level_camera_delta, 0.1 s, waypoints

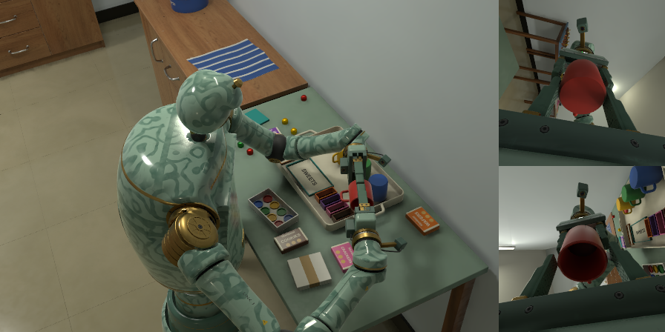R 184 1064 1002, 5 0 100, 0 100 0, 76. L 187 1065 1040, -6 0 -100, 0 -100 0, 60. Base. Camera 2110, -7 67 74, 100 10 0

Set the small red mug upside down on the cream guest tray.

R500500487500500500501 L500497509500499500492 B500499500
